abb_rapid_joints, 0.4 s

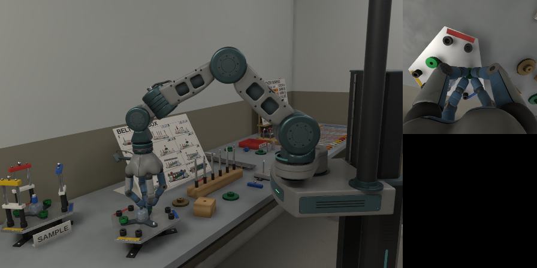R joints -60 63 37 89 0 55 154, 580 122 91, 0 0 -100, -92 -40 0, 14, tips 0 -16 156, 16 0 156, 0 16 156, -17 0 156. Torso joints 589. Base. Camera 401 1010 492, 1 -98 -22, -100 0 -4
MoveAbsJ [-60.5,63.5,36.7,88.8,0.0,54.7,153.8], vmax, fine, tool0;
g_MoveTo 13.5;
Set_thumb [0.0,-16.5,156.5];
Set_index [15.8,0.0,156.1];
Set_middle [0.0,16.0,156.4];
Set_ring [-16.6,0.0,155.9];
Set_torso [589.3];
Set_base [0.0,0.0,0.0];

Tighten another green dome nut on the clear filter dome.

MoveAbsJ [-56.7,58.8,34.5,92.5,0.3,53.1,102.4], vmax, fine, tool0;
g_MoveTo 17.6;
Set_thumb [0.0,-18.5,157.5];
Set_index [18.2,0.0,156.8];
Set_middle [0.0,18.2,157.0];
Set_ring [-18.5,0.0,156.8];
